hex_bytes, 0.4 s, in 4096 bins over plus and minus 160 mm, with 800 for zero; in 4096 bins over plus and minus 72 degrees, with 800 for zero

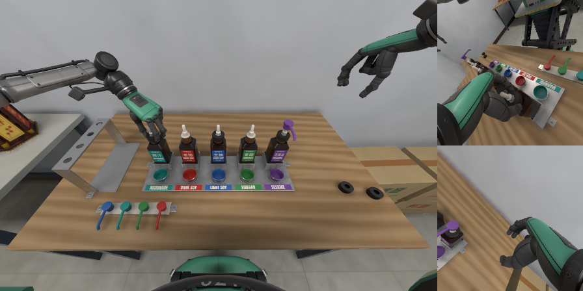R 372 184 391, 0 100 0, -21 0 98, 52, tips 15 13 124, 24 80 126, 6 80 126, -10 40 66, -21 39 59. L -225 342 365, 0 100 -1, -89 1 46, 31, tips 24 -24 124, 24 -71 125, 5 -69 125, -10 -43 56, -22 -42 51. Base. Head 0 41. Camera 518, 0 74 68, 100 0 0

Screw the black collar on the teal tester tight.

800800800800800800756800800800800800800800800800800800800800800800800800800800800800A8E8829E78C18156FC84C7FA72685B800800800800800800800800800800800
